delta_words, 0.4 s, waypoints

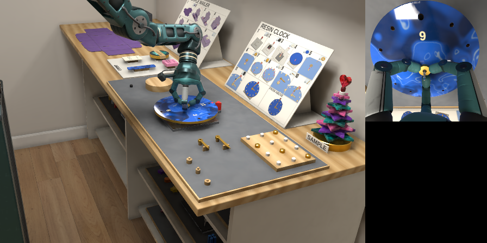R 33 576 1267, 1 100 0, 11 0 99, 20, tips 0 -21 136, 14 8 136, -15 9 136. Base. Camera 1467, 2 45 89, 100 -4 0

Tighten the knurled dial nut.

R near 4 cw 48 close 15t500512492i485492489m517490487 B500500500
